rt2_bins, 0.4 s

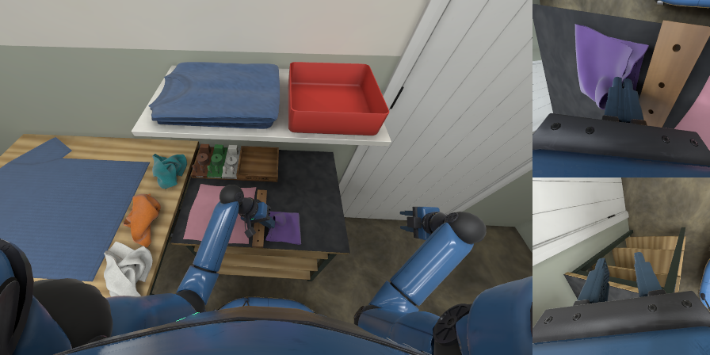R 434 -460 111, 48 0 -88, -88 0 -48, 38. L 432 4 32, -2 -56 -83, 3 83 -56, 2. Head 3 54. Camera 103 4 794, 58 3 -81, 5 -100 0

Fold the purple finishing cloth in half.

0 128 128 128 128 128 128 151 128 128 127 127 128 128 216 128 128
